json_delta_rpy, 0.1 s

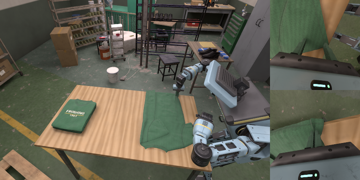R 414 -398 15, 0 1 -100, -100 0 0, 3. L 289 76 29, -1 1 -100, -100 -1 1, 60. Base. Camera 707 783 1045, 10 -75 -65, -99 -14 1

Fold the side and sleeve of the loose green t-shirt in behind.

{"right": {"grip": 0.03}, "left": {"position": {"x": 0.0, "y": 0.0, "z": -3.0}}}
